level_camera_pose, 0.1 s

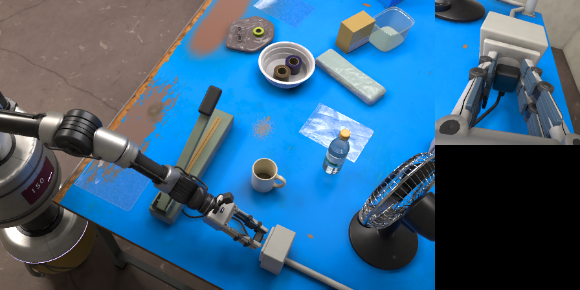R 100 1287 481, 82 37 -42, -45 -2 -89, 36. Camera 1376, -1 85 53, 100 1 0
R525822370582537458455498411036

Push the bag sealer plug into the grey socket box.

R526824370582538458455498411033
